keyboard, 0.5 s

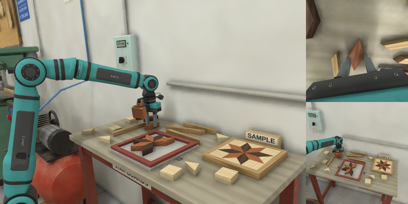R -38 415 1281, 0 100 0, 84 0 -54, 37. Camera 1291, -2 22 97, 100 7 0

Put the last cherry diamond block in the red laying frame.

> d2 r48 s16 q4 x10
